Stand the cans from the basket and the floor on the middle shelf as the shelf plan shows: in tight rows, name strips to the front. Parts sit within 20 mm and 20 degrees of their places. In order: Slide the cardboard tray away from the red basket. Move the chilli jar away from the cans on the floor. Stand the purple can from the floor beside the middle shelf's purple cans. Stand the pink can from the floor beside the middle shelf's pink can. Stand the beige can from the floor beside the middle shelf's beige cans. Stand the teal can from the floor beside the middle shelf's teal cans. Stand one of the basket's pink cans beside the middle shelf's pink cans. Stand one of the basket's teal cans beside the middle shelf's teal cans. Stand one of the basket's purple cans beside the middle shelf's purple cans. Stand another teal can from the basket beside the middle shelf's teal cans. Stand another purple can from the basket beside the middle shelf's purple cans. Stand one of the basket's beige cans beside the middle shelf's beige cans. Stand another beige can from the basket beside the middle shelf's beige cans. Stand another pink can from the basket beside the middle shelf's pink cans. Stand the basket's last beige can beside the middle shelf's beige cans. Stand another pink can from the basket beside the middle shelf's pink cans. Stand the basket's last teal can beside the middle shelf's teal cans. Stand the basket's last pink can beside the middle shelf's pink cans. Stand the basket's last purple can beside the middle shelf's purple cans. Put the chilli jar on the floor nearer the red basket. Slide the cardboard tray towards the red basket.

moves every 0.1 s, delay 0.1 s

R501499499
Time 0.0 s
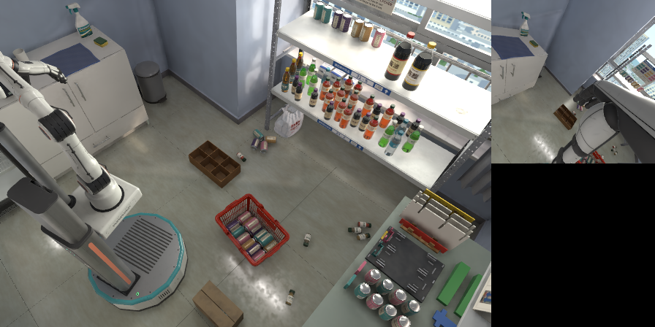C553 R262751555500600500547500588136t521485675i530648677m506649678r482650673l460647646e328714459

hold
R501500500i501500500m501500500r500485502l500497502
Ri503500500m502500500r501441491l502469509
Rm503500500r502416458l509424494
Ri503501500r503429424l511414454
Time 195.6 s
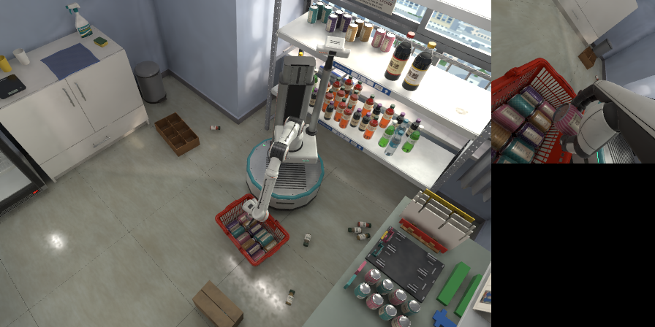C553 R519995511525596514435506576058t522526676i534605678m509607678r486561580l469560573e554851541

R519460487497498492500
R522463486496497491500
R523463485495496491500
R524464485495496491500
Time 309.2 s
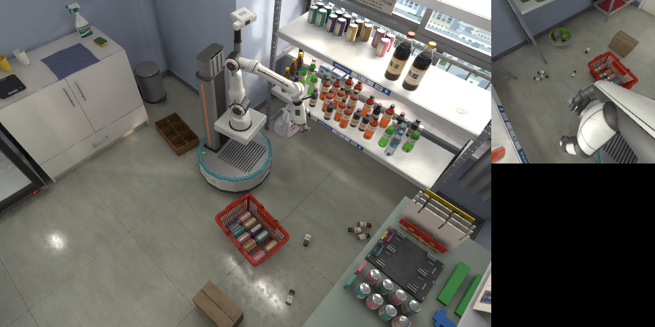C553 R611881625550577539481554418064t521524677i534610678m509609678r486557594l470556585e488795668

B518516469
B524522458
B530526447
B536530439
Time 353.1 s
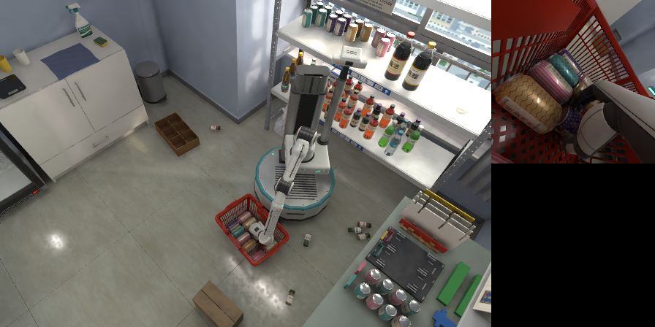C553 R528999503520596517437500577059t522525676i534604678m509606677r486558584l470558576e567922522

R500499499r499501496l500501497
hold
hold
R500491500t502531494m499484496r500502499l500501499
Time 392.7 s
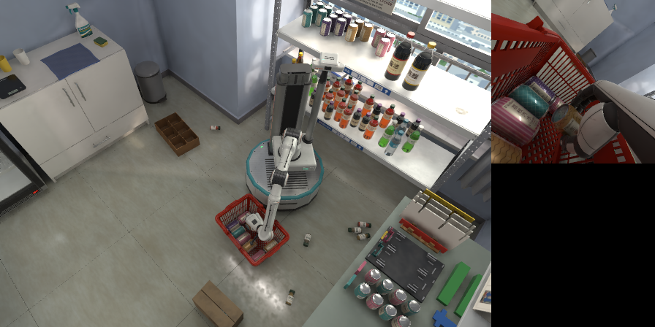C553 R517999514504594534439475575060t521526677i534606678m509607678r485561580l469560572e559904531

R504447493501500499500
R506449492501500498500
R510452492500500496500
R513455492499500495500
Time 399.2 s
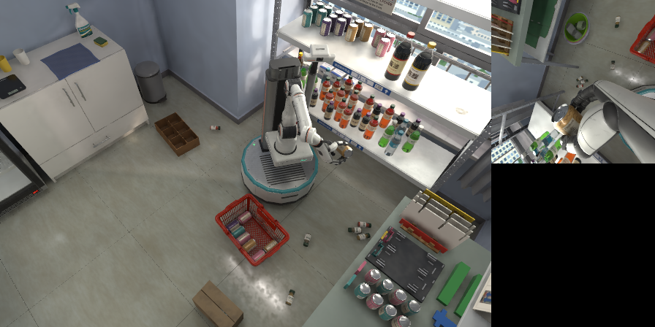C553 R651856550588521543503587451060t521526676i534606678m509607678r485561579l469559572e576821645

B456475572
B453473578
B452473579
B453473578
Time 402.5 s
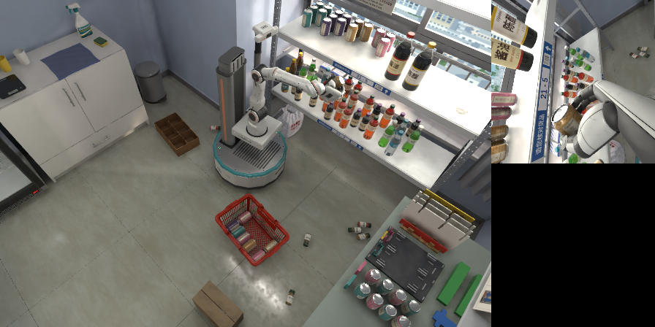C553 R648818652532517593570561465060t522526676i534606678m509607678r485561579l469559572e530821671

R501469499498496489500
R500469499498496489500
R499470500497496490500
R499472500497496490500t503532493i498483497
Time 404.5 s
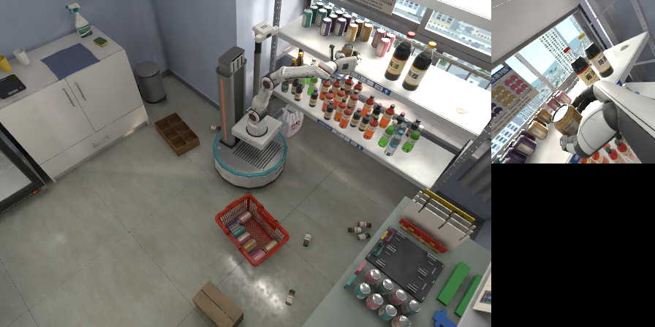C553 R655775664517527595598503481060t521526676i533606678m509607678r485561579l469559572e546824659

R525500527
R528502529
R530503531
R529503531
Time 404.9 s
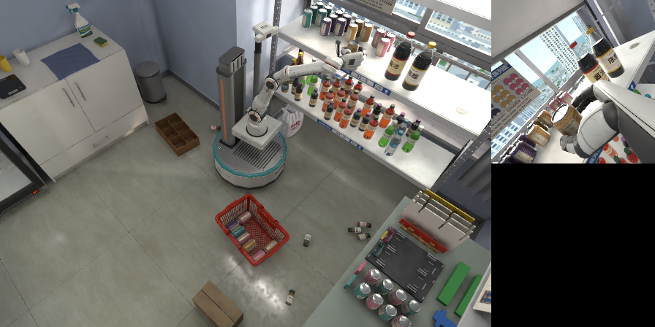C553 R667776676517527595598502482060t521526676i533606678m509607678r485561579l469559572e552825660

R530505531
R529507529
R529509529
R526509527
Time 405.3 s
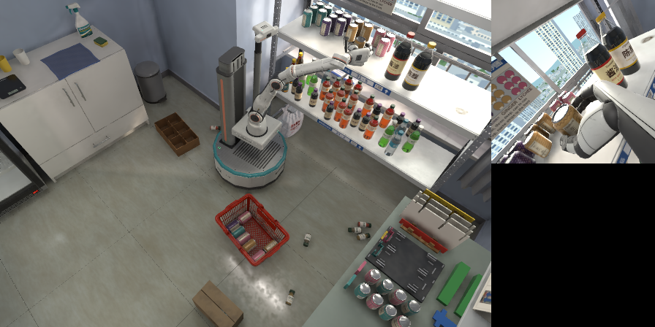C553 R681779689517527595598502482060t521526676i533606678m509607678r485561579l469559572e560827662

R520507522
R513504514
R506500507
hold
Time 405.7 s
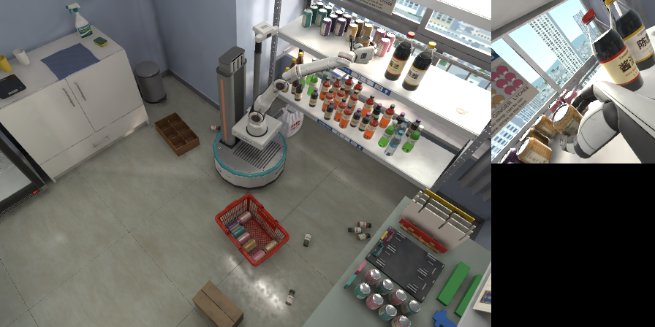C553 R690783698517526595598502482060t521526676i533606678m509607678r485561579l469559572e563829664

hold
R498498499500501500500
hold
R498499501t502532493
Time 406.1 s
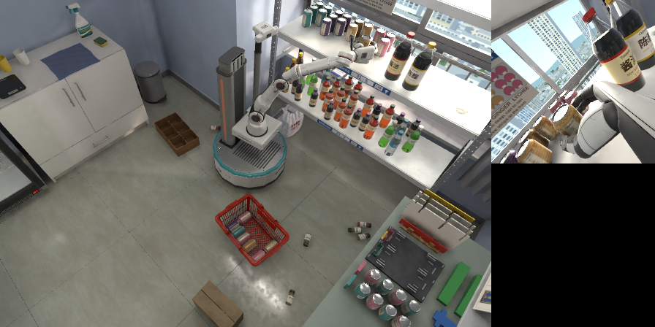C553 R690783698518526595598502481060t521526676i533606678m509607678r485561579l469559572e563829664

R500500509500499500500
R502502519500497500500
R504504527500496500500
R505504531500496499500
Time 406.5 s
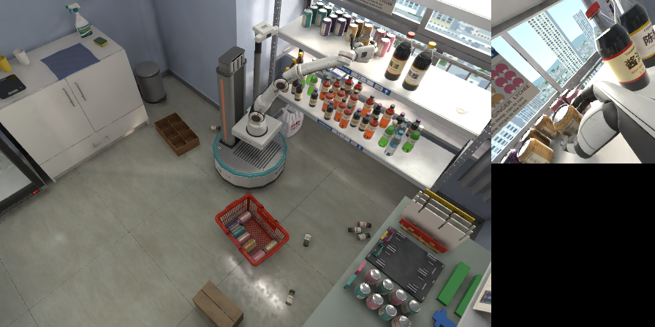C553 R691784704515526595599502484060t520526676i533606678m509607678r485561579l469559572e565829666

R506504533500496499500
R505504532500496500500
R505504532500496500500
R505504533500496499500
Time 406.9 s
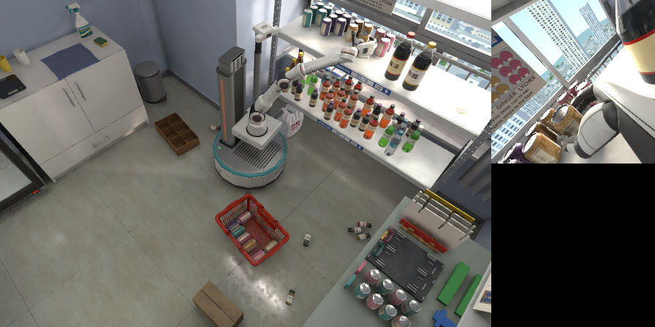C553 R694786719509527596600502490060t520526676i533606678m509607678r485561579l469559572e570832669

R505503530501496499500
R504503526501497500500t505532493
R503503520500498500500
R502503515500498499500
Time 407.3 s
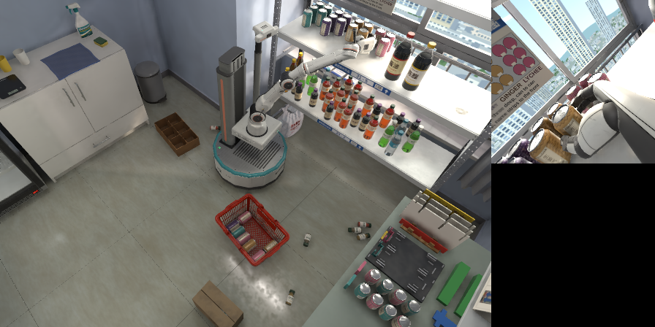C553 R696789732504527596600501496060t520526676i533606678m509607678r485561579l469559572e576835673

R501505509
R500506505
R498505502501500500500
R499506501
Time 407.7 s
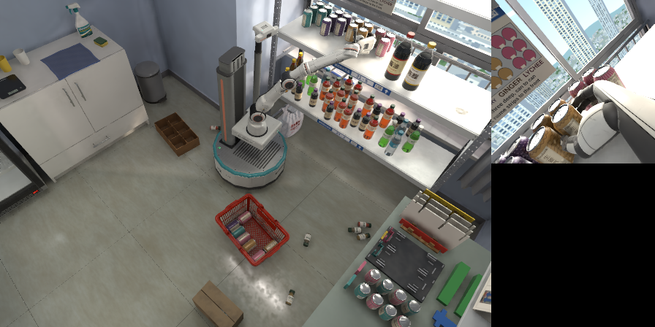C553 R697792736502527596600500498060t521526676i533606678m509607678r485561579l469559572e574834674

hold
hold
R500501500t502524496i499488498m499489498
R500500500t500508499i500496499m500496499
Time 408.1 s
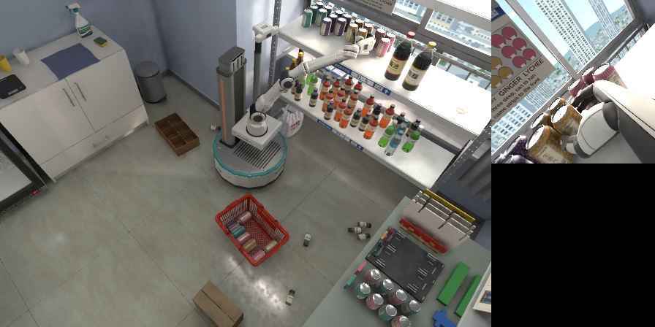C553 R697792736502526597600500498060t522526677i534606678m509607678r485561579l469559572e573833674

R499501500t500499500i500501500m500501500
Rt500499500i500502500
R499500500t500499500i500502500m500502500
R499499499t500499500i500502500m500502500
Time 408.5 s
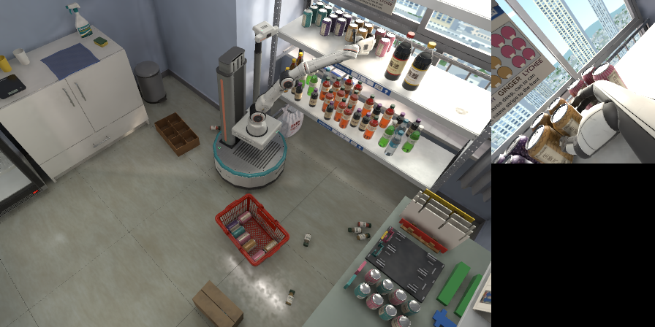C553 R697793736502526596600500497064t522523677i534608678m509609678r485561579l469559572e574834674

R499498493t500495500i500505500m500506500r500499502l500499502
R498498485t500494500i500506500
R497498478t500496500i500504500r500497508l501497507
R496496473t500499500r500498505l501499504
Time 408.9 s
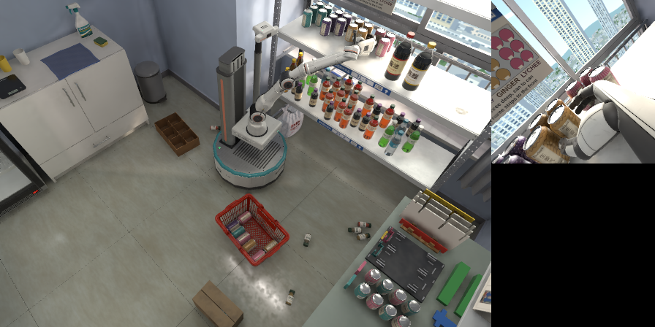C553 R697792730503526596600501497075t522518677i534614678m509614678r486559583l469558575e573833672

R492493466t500501500r501496506l501498507
R487489459r501498505l501499506
R482485455r500498504
R479484455r500500503
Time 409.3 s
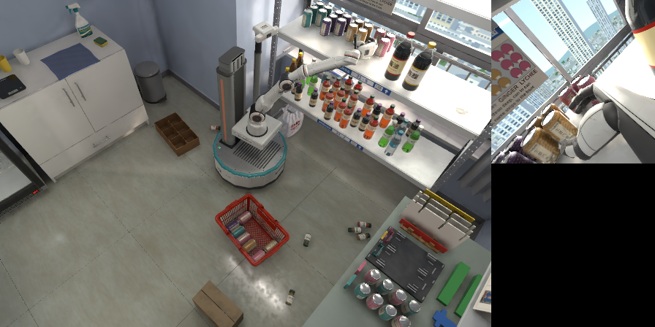C553 R692788713503526597600501497075t522518677i534614678m509615678r486556591l470556583e572833666

R476483456r500501502l500500501
R473483457r500501502
R469483460
R465483463r499501501
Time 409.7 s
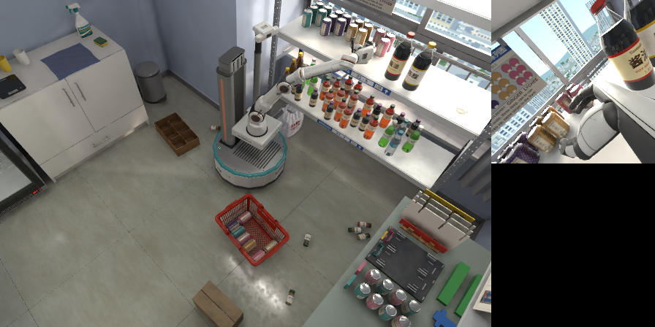C553 R681782694503526596600501496075t522518677i534614678m509615678r486557593l469556584e568832660

R462485464
R462489464
R463492465r500500501
R466495468
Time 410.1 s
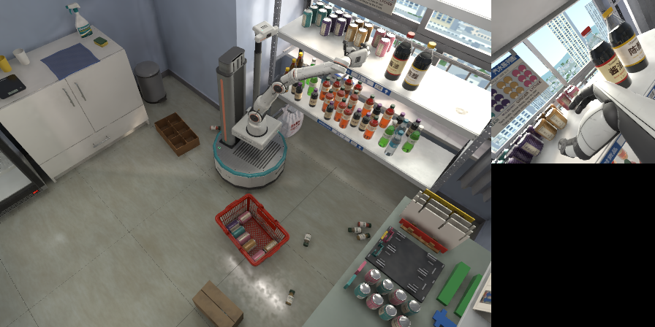C553 R665777679504526597600500496075t522518677i534614678m509615678r486557593l469556584e559828656

R474497476
R483499484
R491500492
hold
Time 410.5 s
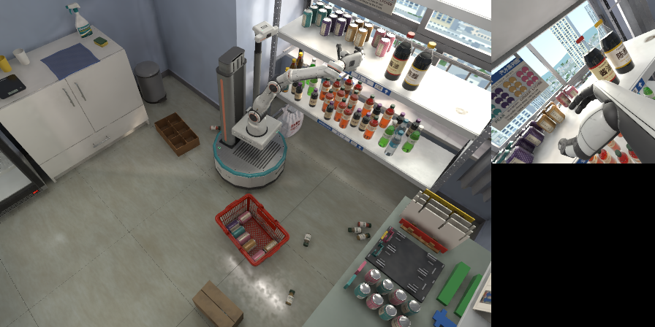C553 R657776671503526596600501497075t522518677i534614678m509615678r486557594l469556584e555827655

hold
R499499501
hold
R498497500
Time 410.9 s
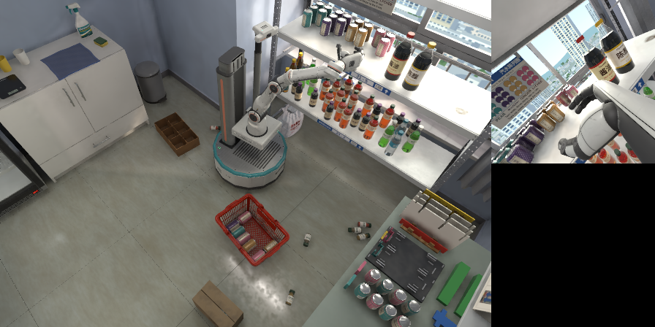C553 R658776671502527596600501497075t522518677i534614678m509615678r486557594l469556584e556827654

R498492500e501493500
R499485500e500484500
R499478500e502480499
R499474500e506483496
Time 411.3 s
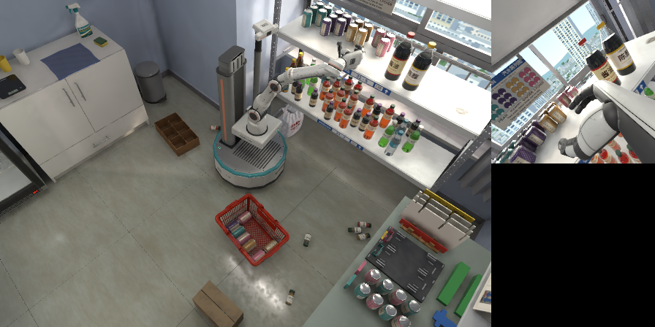C553 R658770671502527596600501498075t522518677i534614678m509615678r486557594l469556584e556822654

R499475500e504482497
R499477500e501480499
R498480500e498479501
R498479500e499480501
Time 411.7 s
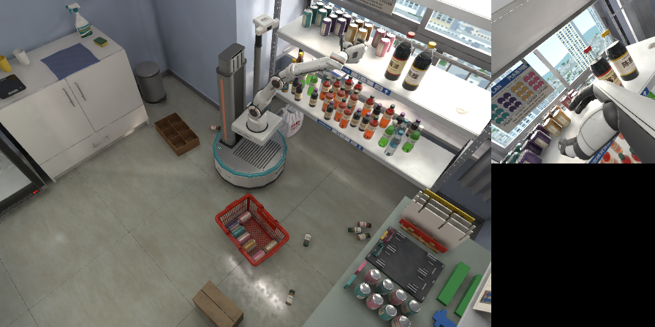C553 R658760671502527596600501498075t522518677i534614678m509615678r486557594l469556584e558814653

R499479500e500480500
R499480500e499479501
R498482500e497478502
R498485500e493477505
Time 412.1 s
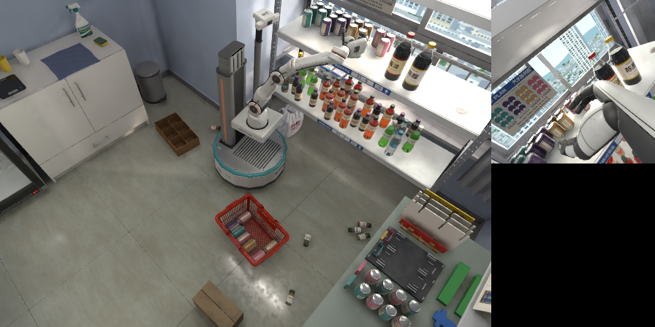C553 R658752671502527596600501498075t522518677i534614678m509615678r486557594l469556584e557805653

Re494484504
hold
hold
hold
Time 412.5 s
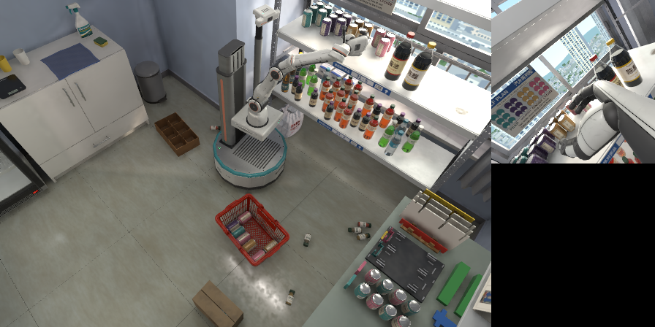C553 R658750671502527596600501498075t522518677i534614678m509615678r486557594l469556584e556801654

hold
hold
B503501496
B509504487
B518508476
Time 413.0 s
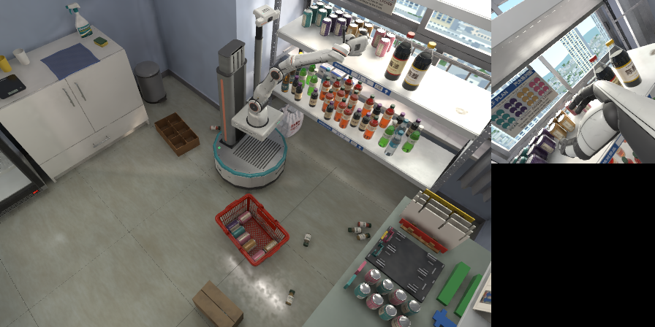C553 R659750668504527596600501496075t522518677i534614678m509615678r486557594l469556584e557801653

B526511465
B533513456
B539515447
B545517438
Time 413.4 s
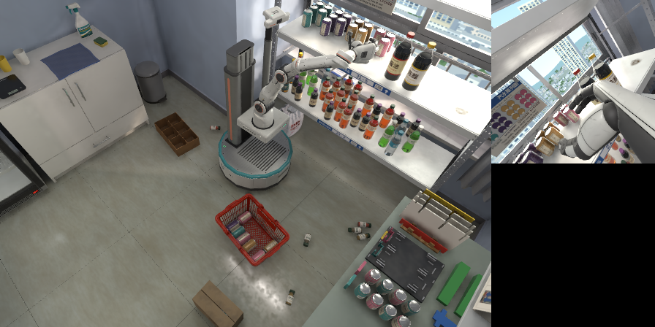C553 R670750646517527595598501482075t522518677i534614678m509615678r486557594l469556584e567801644

B549518433
B553520427
B555520424
B556520423
